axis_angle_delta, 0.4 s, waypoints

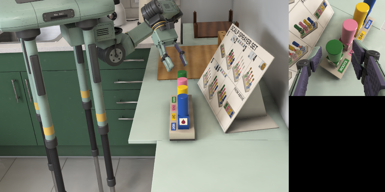R 355 -426 1078, 5 -71 -70, -100 -7 1, 54. Base. Camera -245 -1577 1585, 33 83 -44, 91 -40 -7

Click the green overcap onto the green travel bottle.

position: -1.8 6.1 4.9; rotation: -0.08 -0.99 -0.14 0.5
base: 0.0 0.0 0.0
